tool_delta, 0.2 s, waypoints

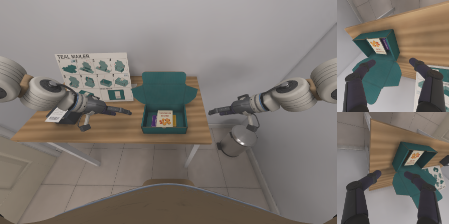R 213 390 299, -45 81 37, -89 -38 -25, 52, tips 0 -35 146, 0 34 146. L -210 389 298, 45 82 36, -89 38 25, 79, tips 0 47 146, 0 -49 147. Base. Head 0 52. Camera 1433, 0 79 62, 100 0 0

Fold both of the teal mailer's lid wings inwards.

R473499508487494476491t500505500i500495500 L473510504513493525488t500498500i500511500 B500500500
